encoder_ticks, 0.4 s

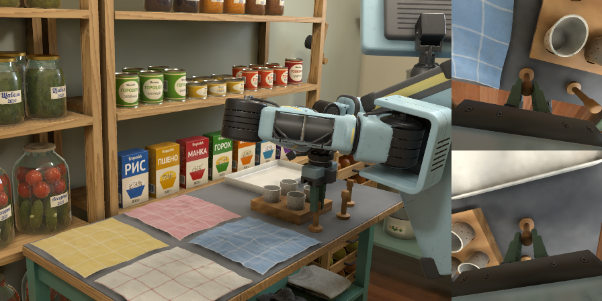R joints 104 37 -80 106 80 -94 66, 489 -156 74, 0 1 -100, 2 -100 -1, 21. L joints 125 36 -106 137 -95 78 -79, 327 125 73, 0 0 -100, 1 -100 0, 21. Torso joints 392. Base. Camera -388 1320 575, 64 -73 -25, -74 -67 3
3235,2469,1141,3250,2962,974,2799,21,3466,2458,843,3604,963,2935,1151,21,392,0,0,2048

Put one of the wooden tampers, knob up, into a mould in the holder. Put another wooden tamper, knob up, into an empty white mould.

3235,2469,1141,3250,2962,974,2799,19,3474,2460,852,3606,978,2941,1149,19,392,0,0,2048
